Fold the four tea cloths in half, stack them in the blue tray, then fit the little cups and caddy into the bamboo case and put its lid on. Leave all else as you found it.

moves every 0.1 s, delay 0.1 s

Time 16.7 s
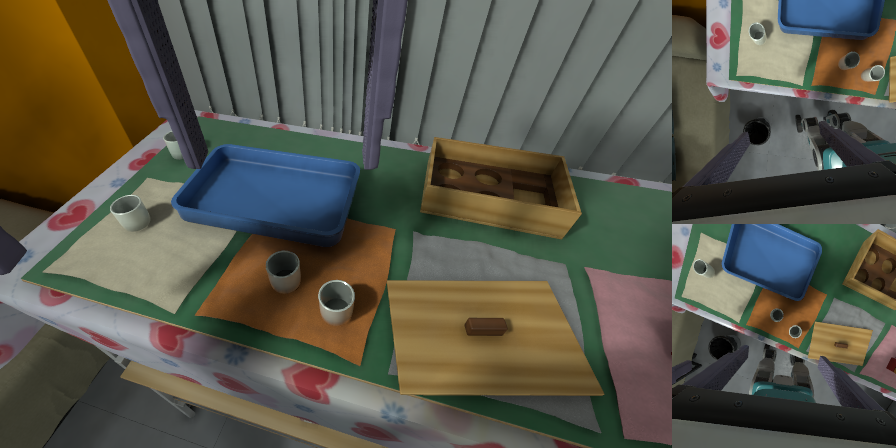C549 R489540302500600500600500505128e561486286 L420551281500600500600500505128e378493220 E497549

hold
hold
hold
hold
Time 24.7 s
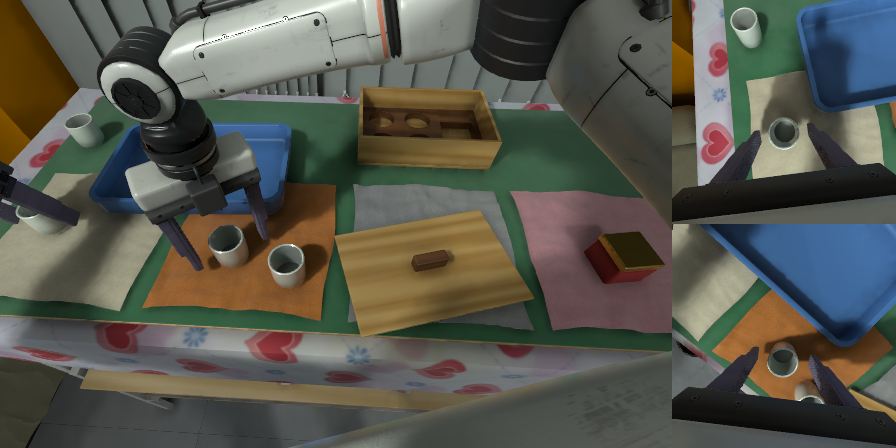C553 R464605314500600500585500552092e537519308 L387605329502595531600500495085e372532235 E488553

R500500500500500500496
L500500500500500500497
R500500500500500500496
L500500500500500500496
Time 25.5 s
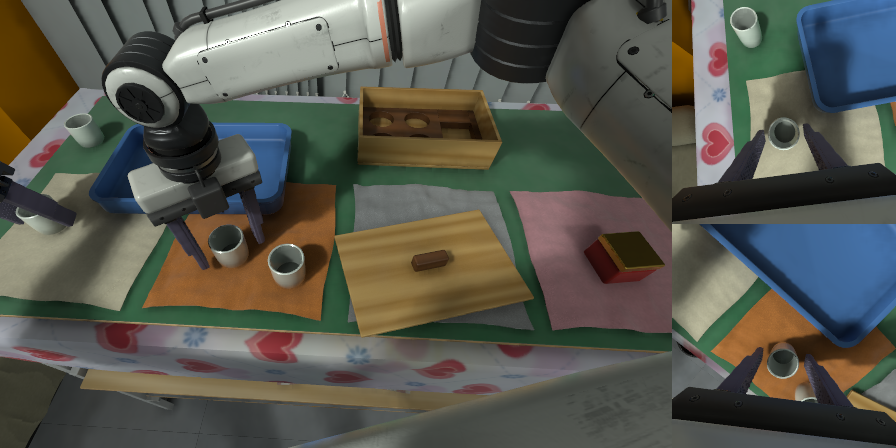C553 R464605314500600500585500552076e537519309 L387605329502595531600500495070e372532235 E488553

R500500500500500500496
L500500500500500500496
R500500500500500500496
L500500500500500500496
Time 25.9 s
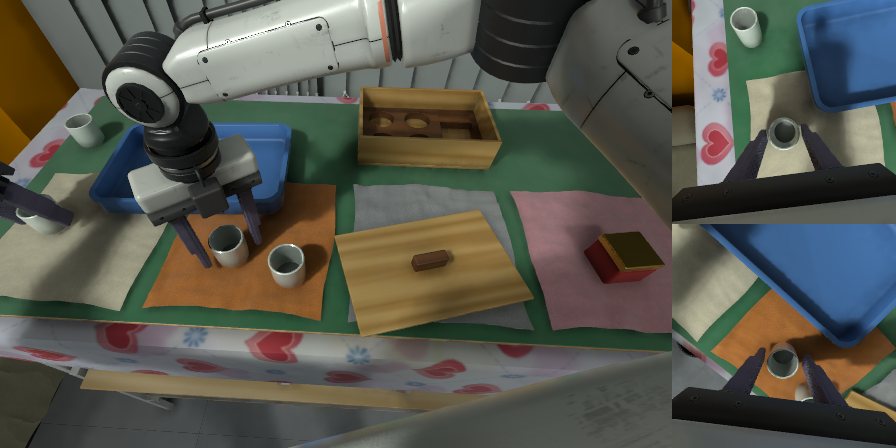C553 R464605314500600500585500552068e537519309 L387605329502595531600500495062e372532235 E488553

R500500500500500500496
L500500500500500500496
R500500500500500500496
L500500500500500500496
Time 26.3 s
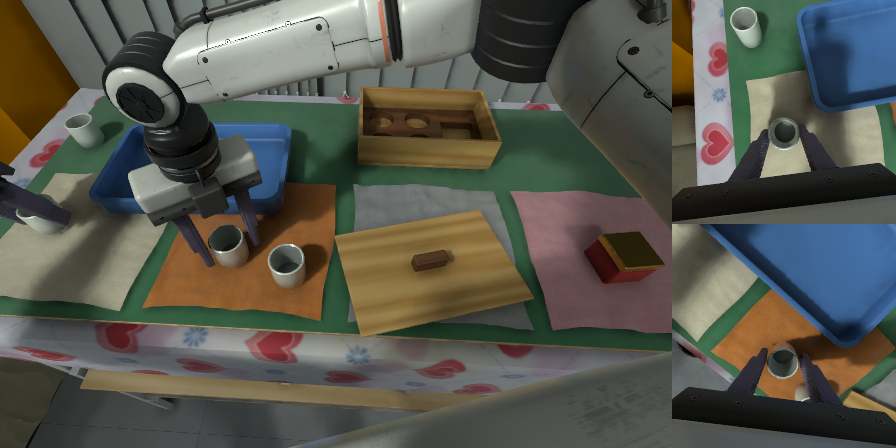C553 R464605314500600500585500552056e537519309 L387605329502595531600500495054e372532235 E488553

R500500500500500500496
L500500500500500500496
R500500500500500500496
L500500500500500500496
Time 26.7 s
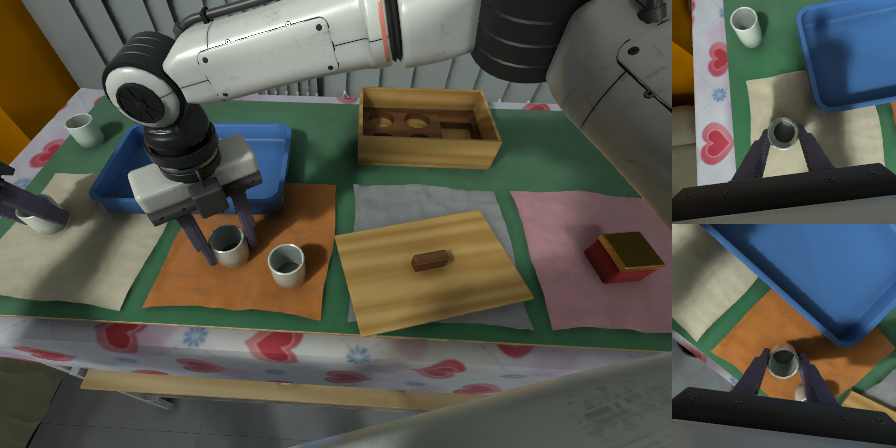C553 R464605314500600500585500552052e537519309 L387605329502595531600500495049e372532235 E488553

R500500500500500500496
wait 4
R500497500 L500497500e501495501
R500492500 L500494500
R500485500 L501489500
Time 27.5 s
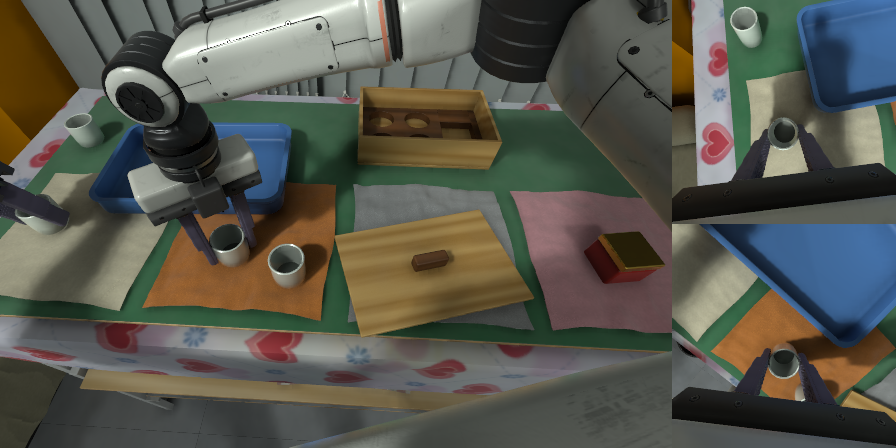C553 R464605314500600500585500552049e537519309 L387604329502595531600500495048e372531235 E488553

R500479500 L501484500
R500471500 L500478500
R502465501e503480496 L500474500
R509463503500501499500 L504470501
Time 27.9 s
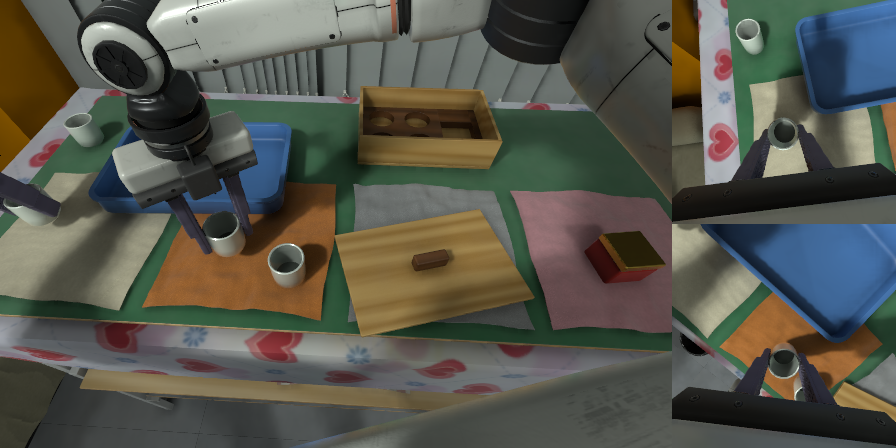C553 R464595314500600500585500552049e538515308 L387598329502595531600500495048e372529234 E488553

R518464506500502500500 L510471503
R530475509500503500500 L519477507500501500500
R539487512500505500500 L526484509
R542496514499505500500e539495505 L530491510500501501500
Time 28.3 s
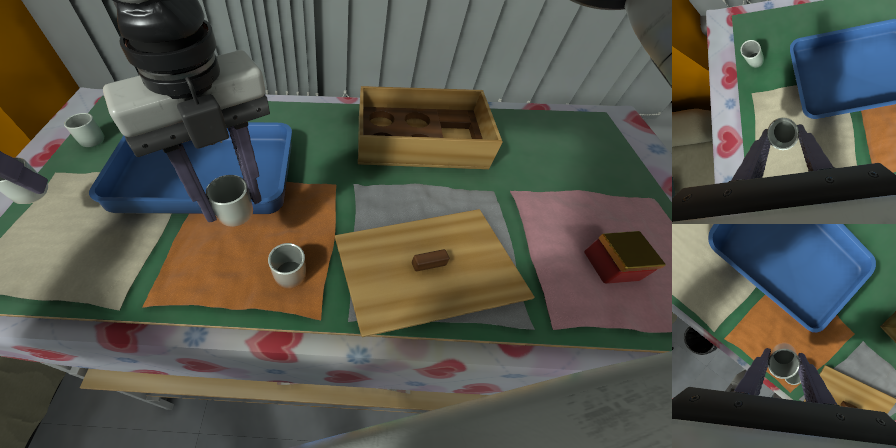C553 R472581317500600501587500550049e547507308 L391586331502595531600500495048e373526237 E488553

R542499514499505499500e538495502 L531497510500501500500
R542500513500505499500e538496500 L532500510
R543501513500505499500 L532500510500501500500
R543500514500505500500 L532500510500502500500
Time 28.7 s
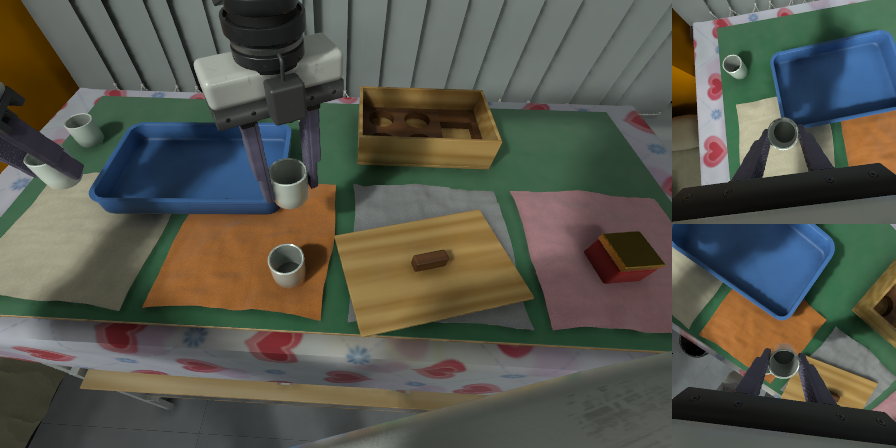C553 R491580323500600500590500543049e565505309 L405584335502595531600500494048e376524244 E488553

R543500514500504500500 L532500510e511495518
R542500514500504499500 L531500510e512494518
R542500514500505499500 L532499511501501500500e513496519
R543500514500505499500 L532500511e514497519
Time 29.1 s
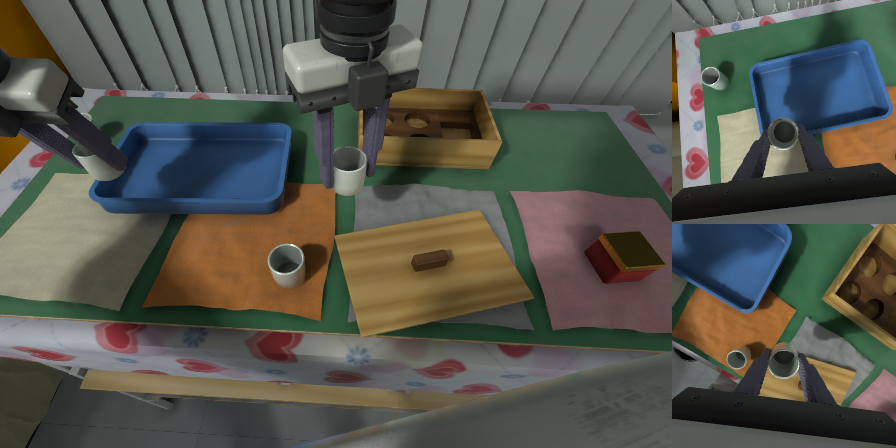C553 R510580329499600500593500536049e582506307 L419584339502595531600500492048e381522253 E488553

R543500513500505499500 L532500510500501500500
R543500513500505500500 L531500510
R542500514500504500500e529504487 L531500510500501499500
R542500514500504499500e526502486 L532500510
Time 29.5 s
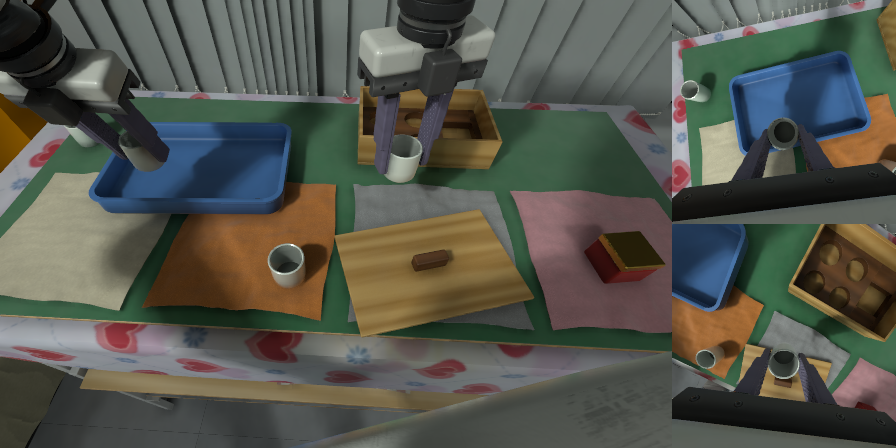C553 R529580335500600500596500529049e597509302 L433584344503595531600500490048e388521262 E488553

R542499514500505499500 L532500510501502500500
R543500514500505500500 L532500510
R543500514500505500500 L532499510
R543500513500505499500 L532499511500501500500e524495517
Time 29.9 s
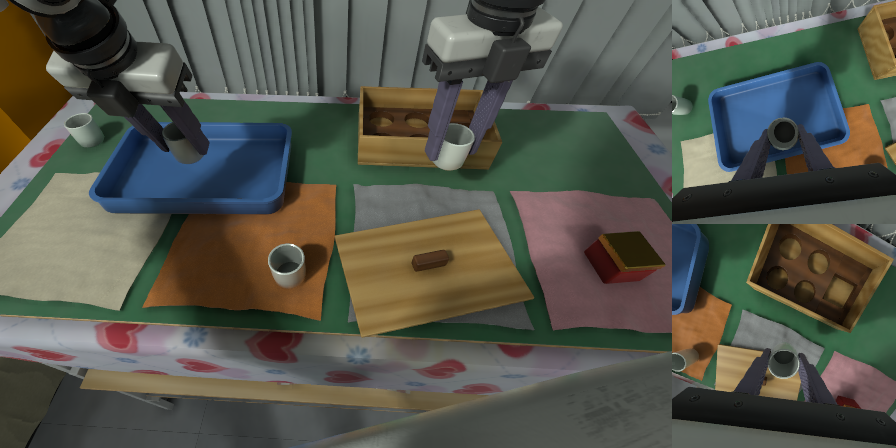C553 R548580341499600500597501523049e609512296 L447584349504595531599500488048e397520270 E488553

R542500513500505499500 L531500511
R542500514500505499500 L531500510
R542500514500505500500e512502489 L532500510500501500500
R542500514500505500500 L532500510
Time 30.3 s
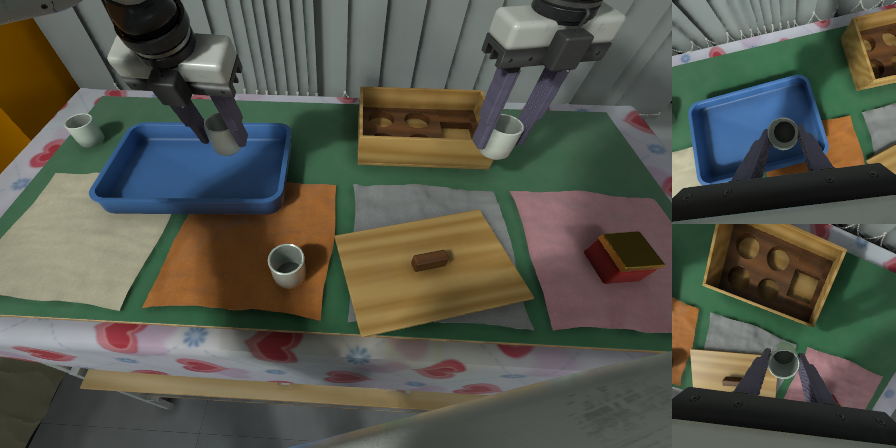C553 R566580347500600500599500515049e616515291 L461584353504595531599500488048e408519277 E488553

R543500514501504499500 L532500510501501499500
R543500514501504499500 L532499510501502499500
R542499514500505500500 L531499510
R542500514500505500500 L531500510
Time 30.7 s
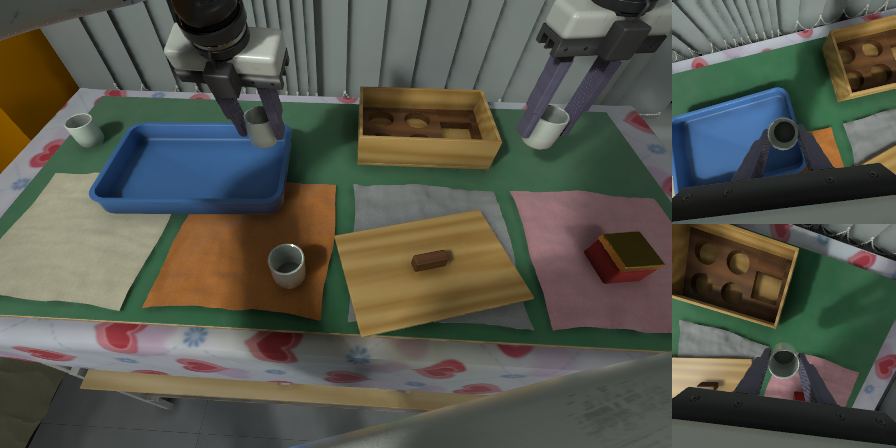C553 R588580354500600500600500507049e621518286 L477584358505595531599500485048e423521284 E488553

R542500514500505499500 L532501511501501500500e534499509
R542501513500505499500 L532502511
R542502513501505499500e498499503 L530504510501501500500
R538509513501504499500 L525512508500501500500
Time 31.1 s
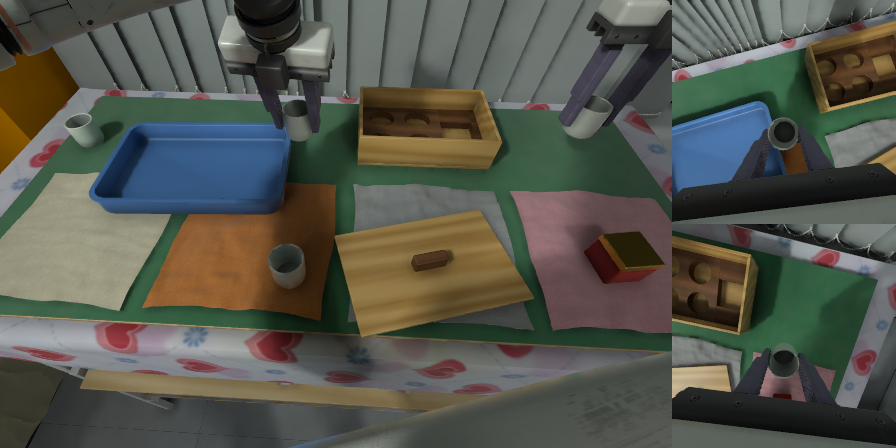C553 R607581360499600499600501499049e621518287 L491585363505595531599500484048e438522287 E488553

R532516511501504499500 L519518507
R522525508 L511523504
R512529505500501500500 L505524501
R504529502 L501522501
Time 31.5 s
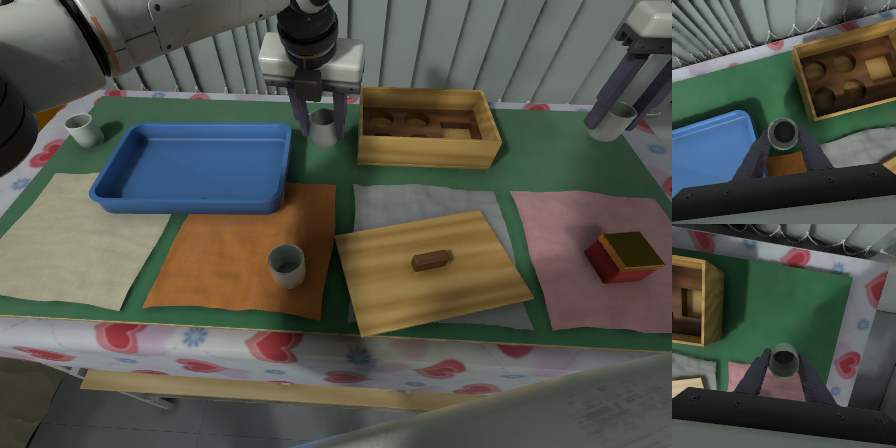C553 R618588364500600500600500495049e620521289 L498592365505595531599500483048e445526288 E488553

R501526500 L500519500
R500523499 L500517500
R500519500 L500514500
R500515500 L500511500
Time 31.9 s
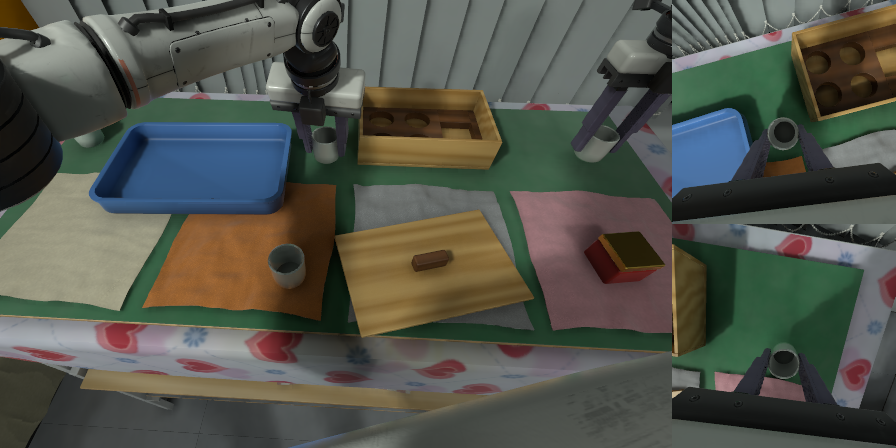C553 R620600364500600500600500495049e620526290 L499601365505595531599500483048e445531289 E488553

R500511500 L500508500
R500507500 L500506499
R500504500
Re499496500 L500501500
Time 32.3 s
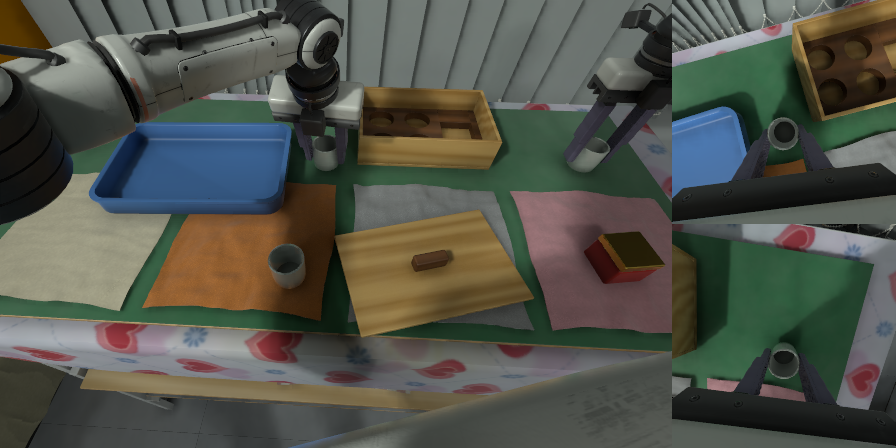C553 R620605364500600500600500495049e620528290 L499605365505595531599500483048e446533289 E488553

R500501500
hold
hold
R500501500500500500525 L500500500500500500522
hold
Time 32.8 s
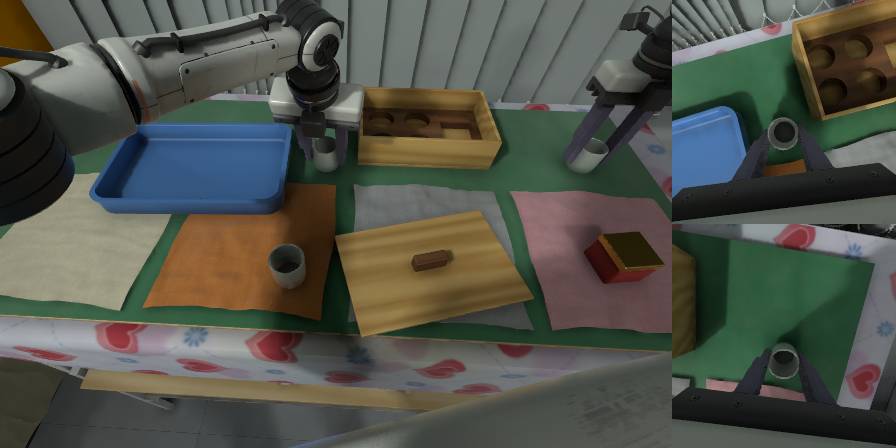C553 R620605364500600500600500495049e620527290 L499605365505595531599500483048e446534289 E488553

hold
hold
hold
hold
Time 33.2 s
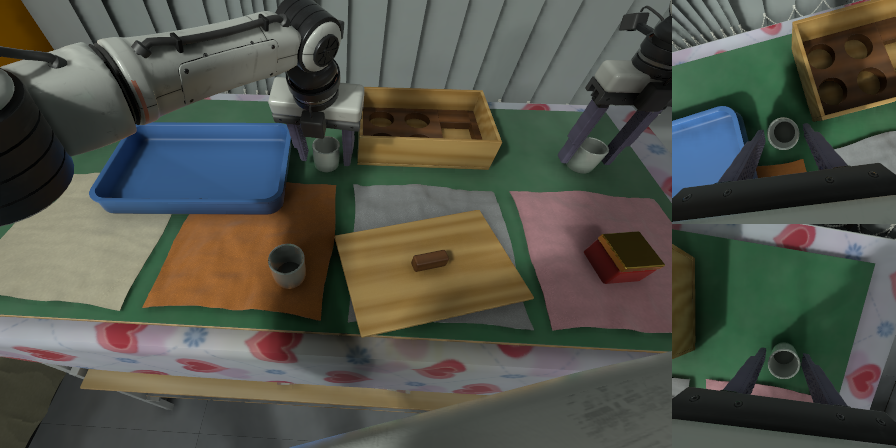C553 R620606364500600500600500495074e620527290 L499605365505595531599500483070e446533289 E488553

L500500500
hold
R500497500 L500498499
R500493500 L500495498
R500484500 L499487496e496489500
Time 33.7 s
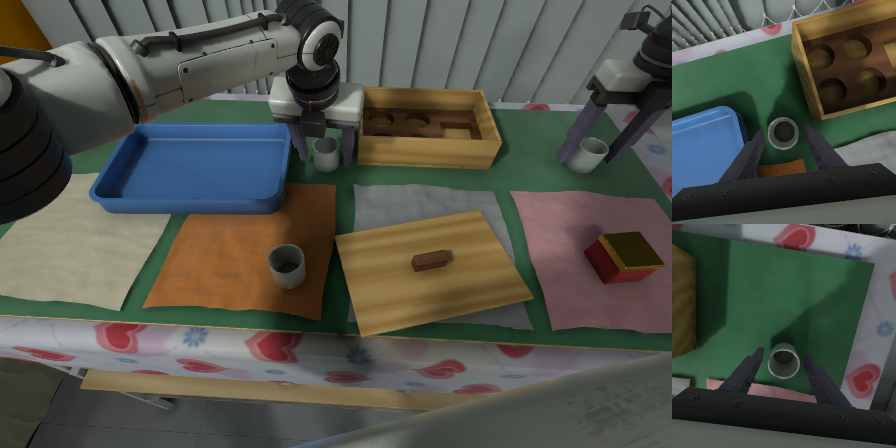C553 R620605364500600500600500495074e620527290 L499605365505595531599500483070e445533289 E488553

R500475500 L498479493
R498466499 L498472491
R496460498 L497468489
R489463495 L494470488499502501500
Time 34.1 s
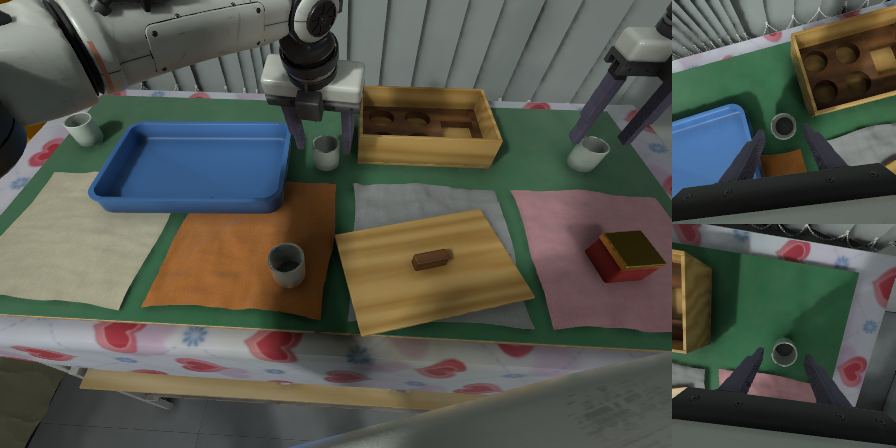C553 R619592364500600500600500494074e620523289 L498594362505595531599500483070e442527288 E488553

R477472490500499500500e505488492 L490478488499505501500
R467484485500498500500e507490490 L488487490498508501497
R462494483 L486494492498511502500
R460499483499498500503 L485498493498513503500
